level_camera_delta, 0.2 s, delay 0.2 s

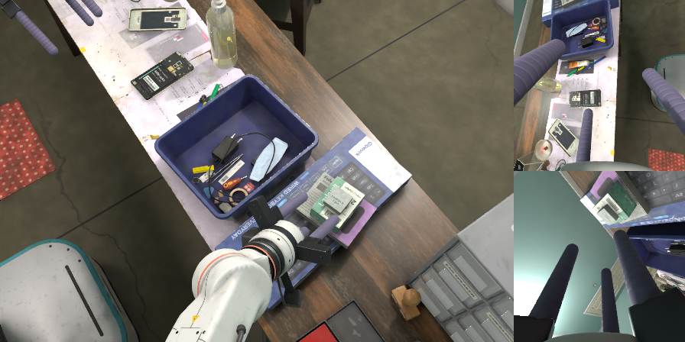R 81 799 293, 51 60 61, -39 80 -46, 57. L -349 748 660, 59 65 -48, -68 8 -73, 116. Camera 1014, -1 90 43, 100 1 0

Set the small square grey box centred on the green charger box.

done
